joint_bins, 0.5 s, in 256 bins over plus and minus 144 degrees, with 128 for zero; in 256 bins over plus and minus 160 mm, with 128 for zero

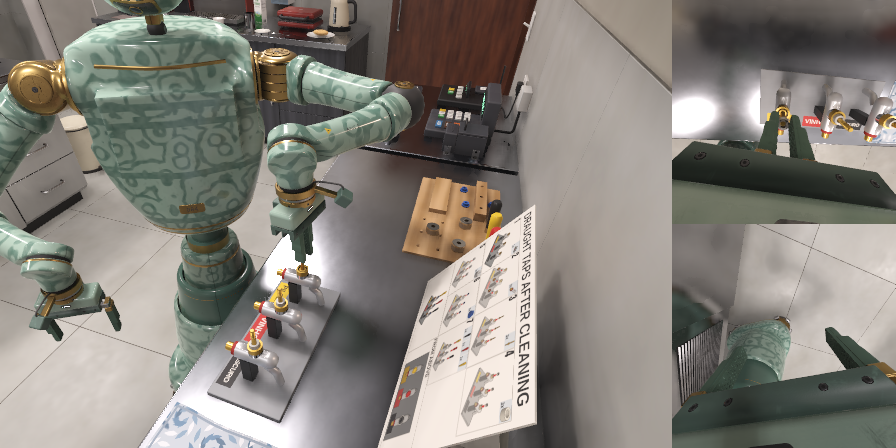R joints 18 47 -45 116 77 -109 84, 327 -250 822, 0 0 -100, 0 -100 0, 110. L joints 94 50 -90 114 121 -112 149, 435 227 1059, 5 6 -100, 75 -66 0, 15. Torso joints 391. Base. Camera 987 142 1561, -76 20 -61, 24 97 2

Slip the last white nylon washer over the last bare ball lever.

128 128 128 128 128 128 128 255 124 128 128 128 123 131 127 26 128 128 128 128
